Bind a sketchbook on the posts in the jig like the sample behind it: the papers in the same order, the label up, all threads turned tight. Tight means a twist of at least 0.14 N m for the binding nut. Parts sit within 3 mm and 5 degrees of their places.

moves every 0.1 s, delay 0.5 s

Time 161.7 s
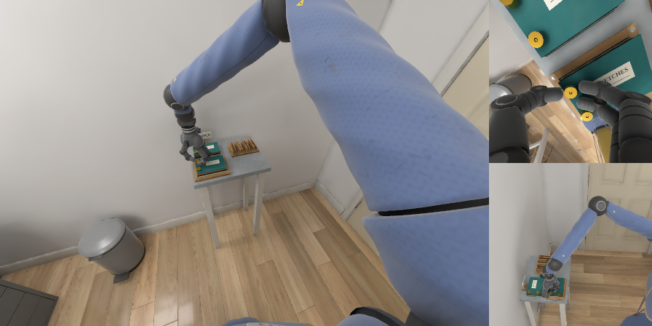C540 R442630411500600501600500502023t500477658i515522660m485522660e524483359

R500500499500452500500e492499496
R500500499500465500500e500504503
R500500499500484500500
hold
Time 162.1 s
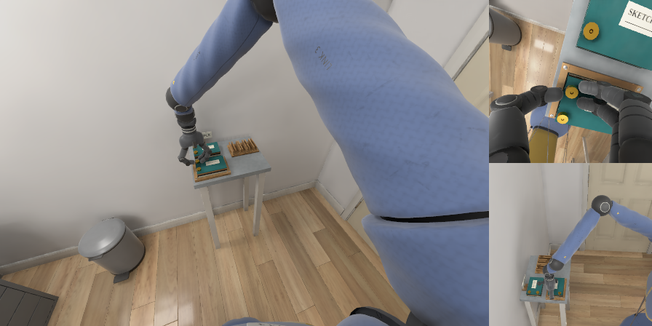C540 R442630411500600500572500569023t500477658i515522660m485522660e515476352

hold
Rt500501500i500499500m500499500
Rt500505500i500495500m500495500
Rt500505500m500495500
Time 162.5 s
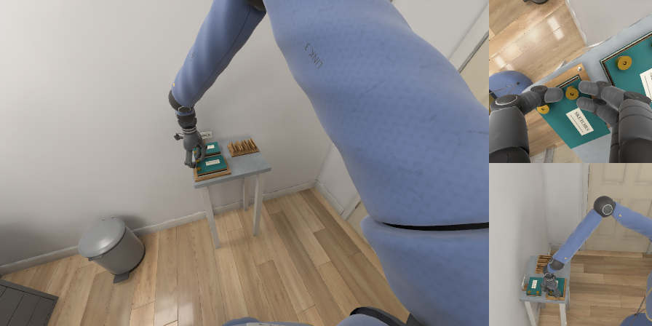C540 R442631410500600500520500598023t500477658i515522660m485522660e513474350

Rt500504500i500495500m500495500
Rt500503500i500495500m500495500
Rt500498500i500495500m500495500
Ri500499500m500498500
Rt500501499i500499499m500499499
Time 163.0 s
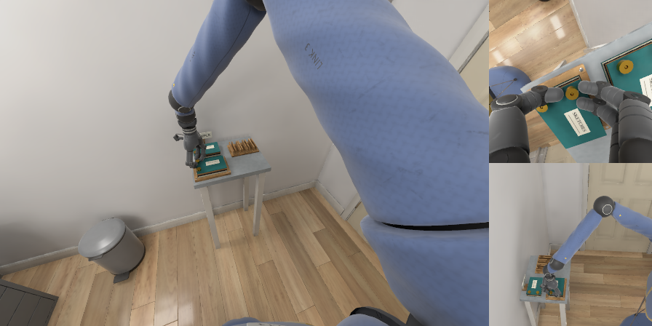C540 R442631410500600500520500598016t500480658i515519660m485518660e513474350

Rt500505498i500497498m500497498
Rt500506497i500496497m500496497
hold
R499499499500515500500t500505498i500495498m500495497
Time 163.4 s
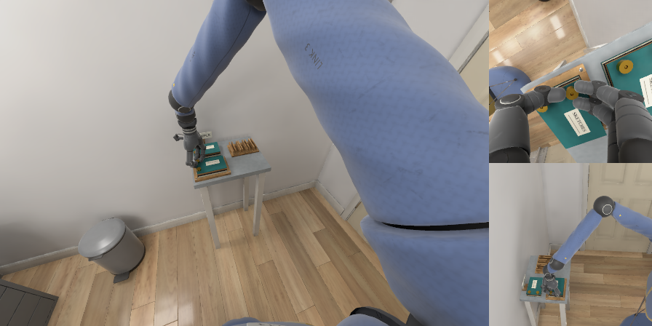C540 R442631410500600500520500598011t500481658i515515660m485514661e513474350

R499498499500537500500m500495498
R499498500500552501500
R500499500500556500500
R500499500500556500500
R499499499500556500500
R500499499500556500500
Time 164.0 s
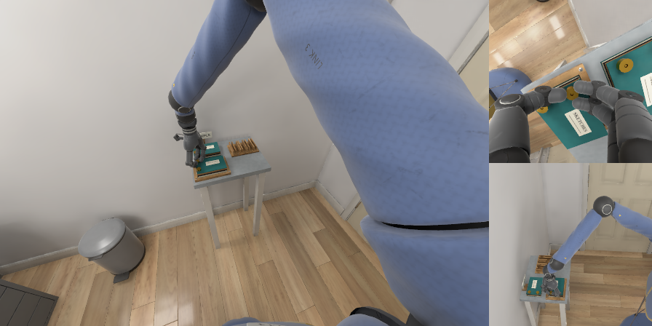C540 R442631410500600500544500590008t500483658i515514659m485514660e516477353

R500499499500555499500e510522514
R500499499500554499500
R500499499500553500500
R500499499500553500500
